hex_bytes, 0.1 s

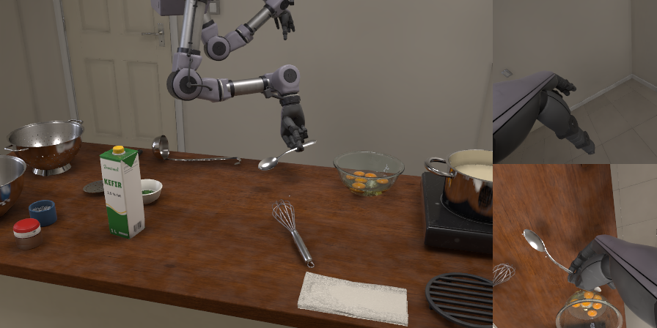R 155 594 1461, 34 44 -83, -17 90 41, 0, tips 15 41 124, 21 53 125, 5 52 124, -12 43 55, -28 40 50. L 178 399 2281, 21 98 6, -28 12 -95, 96, tips 15 12 123, 26 -105 124, 5 -106 125, -16 -106 122, -40 -102 103. Base. Camera 715, 0 41 91, 100 1 0

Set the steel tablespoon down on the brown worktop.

8238B885076E8127C2FFF800800800800800800800800800800800800800800800800800800800800800000800800800800800800800800800800800800800800800800800800
